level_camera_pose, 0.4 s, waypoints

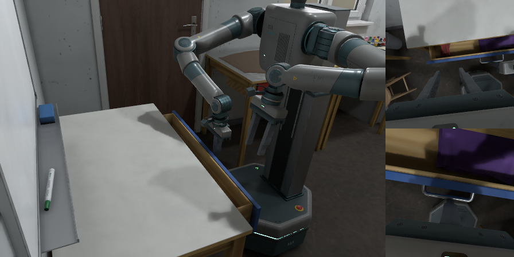R 146 773 1120, 1 100 0, -44 0 90, 0. L 243 552 867, -16 98 -7, -44 0 90, 60. Base. Camera 1469, 2 49 87, 100 -5 0
R536693530501600500456500590000 L561638467484598493456500590060 B500500500

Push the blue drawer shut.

R525693525500600500456500590000
